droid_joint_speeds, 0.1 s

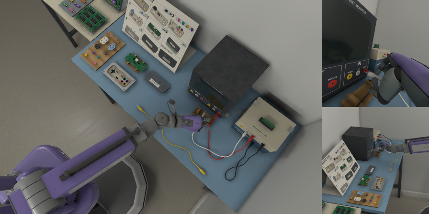R joints 14 72 36 95 32 -53, 691 -253 62, 64 -23 -73, 22 -86 46, 0, tips 18 37 104, 19 58 103, 7 33 70, -8 29 64, -17 31 57. Torso joints 607. Base. Camera 370 -277 1056, 22 21 -95, 64 -77 -2

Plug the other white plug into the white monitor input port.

[-0.13, 0.10, 0.082, 0.49, 0.74, -0.31, 1.00, 0.000, 0.000, 0.000, 0.000, 0.000, 0.000, 0.000, 0.000, 0.000, 0.000, 0.000, 0.000, 0.000, 0.000, 0.000, 0.000, 0.000, 0.000, 0.00]
